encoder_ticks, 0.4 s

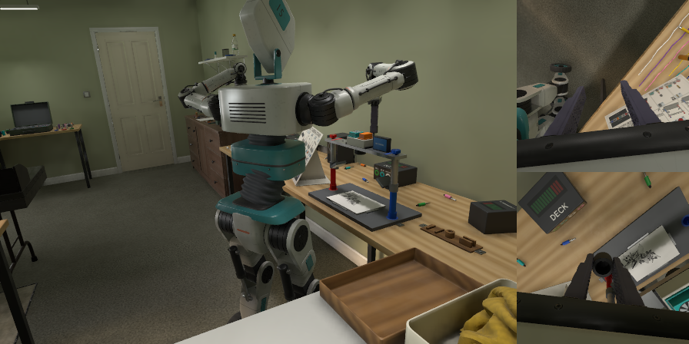R joints 112 39 -104 81 -74 92 -64, 529 -242 288, 0 0 -100, -97 -25 0, 33. L joints 111 77 -84 109 -77 113 -40, 369 402 335, 0 0 -100, 96 28 0, 63. Torso joints 380. Base. Camera -952 -764 576, 74 61 -29, 62 -78 -7
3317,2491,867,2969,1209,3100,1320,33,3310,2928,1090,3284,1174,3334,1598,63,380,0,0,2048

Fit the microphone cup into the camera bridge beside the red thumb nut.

3372,2514,872,3168,1254,3085,1510,1,3310,2928,1090,3285,1174,3334,1598,63,381,0,0,2048
